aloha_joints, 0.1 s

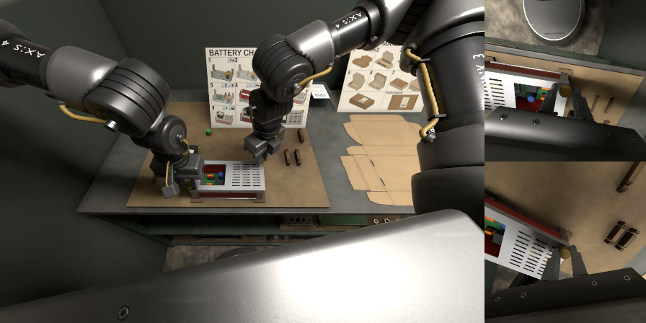R joints 114 19 -111 127 -66 11 166, 412 -132 114, 0 0 -100, 49 -87 0, 20. L joints 113 12 -105 132 -68 10 -165, 367 94 115, 0 0 -100, 26 97 0, 29. Torso joints 719. Base. Head -11 55. Camera 121 -14 544, 56 -11 -82, -19 -98 0
[1.965, 0.209, -1.831, 2.311, -1.187, 0.167, -2.887, 0.26, 1.994, 0.324, -1.937, 2.208, -1.158, 0.193, 2.903, 0.18, 0.719, 0.000, 0.000, 0.000, -0.192, 0.960]

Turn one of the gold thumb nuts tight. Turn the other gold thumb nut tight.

[1.967, 0.210, -1.829, 2.311, -1.187, 0.170, -2.887, 0.32, 1.993, 0.324, -1.937, 2.207, -1.158, 0.193, 2.902, 0.32, 0.719, 0.000, 0.000, 0.000, -0.191, 0.960]
